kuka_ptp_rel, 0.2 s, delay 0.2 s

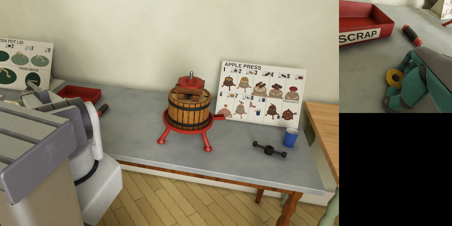R joints -55 71 185 -43 -72 126, 540 477 -2, 24 19 -95, 63 -78 0, 21, tips 17 21 105, 17 76 105, 6 37 87, -9 31 78, -18 32 70. Torso joints 634. Base. Camera -342 -429 771, 79 29 -53, 36 -93 3

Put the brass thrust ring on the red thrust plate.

GRIP(1.8)
SET_thumb({thumb_x 1.4, thumb_y 13.8, thumb_z -5.0})
SET_index({index_x 2.4, index_y -11.3, index_z -6.2})
SET_middle({middle_x 0.0, middle_y -1.7, middle_z -3.2})
SET_ring({ring_x 0.0, ring_y -1.0, ring_z -3.0})
SET_little({little_x 0.5, little_y -0.8, little_z -4.1})
